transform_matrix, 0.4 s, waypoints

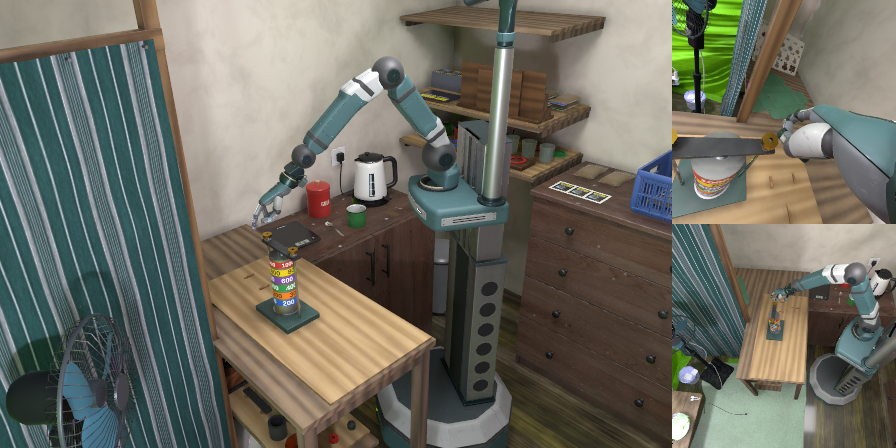R 628 103 299, 0 18 -98, 99 -10 -2, 0, tips 33 78 95, 29 110 121, 5 40 64. Base. Camera 659 1692 1116, -13 -88 -46, -98 17 -5
matrix: 0.102 0.995 -0.001 0.628 0.979 -0.100 0.179 0.103 0.178 -0.020 -0.984 0.299; gripper: 0.000; thumb: 0.033 0.078 0.095; index: 0.029 0.110 0.121; middle: 0.005 0.040 0.064
base: 0.000 0.000 0.000

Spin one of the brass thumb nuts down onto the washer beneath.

matrix: -0.108 0.991 -0.080 0.621 0.994 0.109 0.012 0.099 0.021 -0.078 -0.997 0.292; index: 0.028 0.110 0.122; middle: 0.005 0.040 0.065
